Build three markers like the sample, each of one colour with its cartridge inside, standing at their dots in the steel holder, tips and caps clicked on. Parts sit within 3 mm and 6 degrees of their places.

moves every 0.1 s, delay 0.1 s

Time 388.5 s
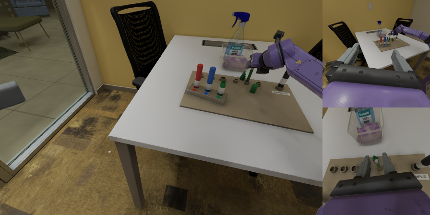C541 R603582416516556581598500481036e618568292 L446530300561508579577520439094e370575202

hold
R500500500500501500464
hold
hold
hold
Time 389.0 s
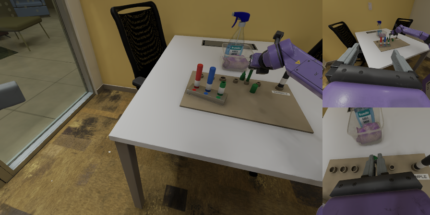C541 R603582416516556581598500480012e618568293 L446530300561508579577520439094e370575202

R500496500
R500488500
R499480500500499500500
R497474498
R492475495500497500500
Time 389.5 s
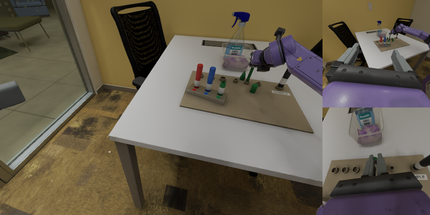C541 R603578416516556581598500481011e617566293 L446530300561508579577520439094e370575202

R486477490500495500500
R477481484500492500500
R467482477500489500500
R458482471500487500500
R451480466500484500500
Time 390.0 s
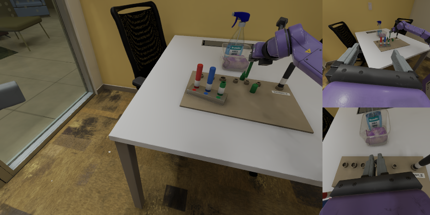C541 R593570409507556583600500491011e619566290 L446530300561508579577520439094e370575202

R447479463500482500500
R445478461500481500500
R445477461499482500500
R446478462499482500500
R451481466499484500500
